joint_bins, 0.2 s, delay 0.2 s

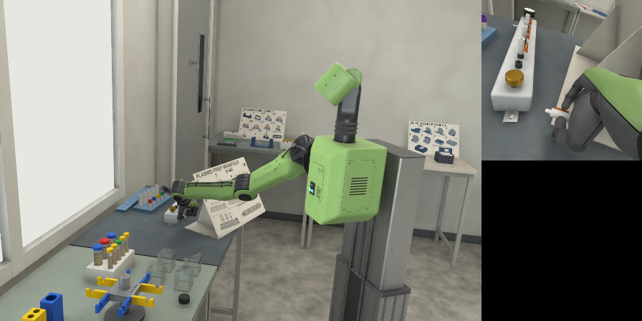R joints 25 47 48 -89 121, 376 -695 50, 13 -24 -96, -80 -60 4, 6, tips 18 32 106, 18 62 108, 6 44 68, -10 42 60. Torso joints 786. Base. Camera 747 1072 803, -32 -91 -25, -95 32 6

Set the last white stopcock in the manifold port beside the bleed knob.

124 130 141 128 102 11 128 128 128 128 128 128 128 128 128 128 128 128 128 128 128 128
